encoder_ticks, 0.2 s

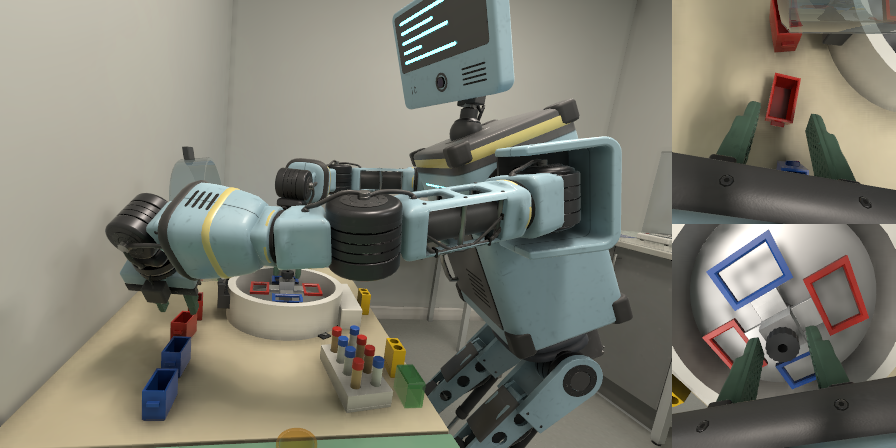R joints 113 8 -90 85 -94 89 -7, 496 21 104, 0 -1 -100, 99 -11 0, 41. L joints 104 28 -77 44 112 -78 -80, 669 214 83, 0 -58 -82, -100 -1 1, 45. Torso joints 395. Base. Camera 415 819 366, -3 -99 -17, -99 1 10
3335,2143,1025,3018,974,3065,1970,41,3237,2367,1167,2543,3325,1157,1140,45,395,0,0,2048

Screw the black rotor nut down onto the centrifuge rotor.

3344,2143,1010,3021,983,3052,1635,41,3235,2366,1167,2542,3325,1157,1139,45,396,0,0,2048
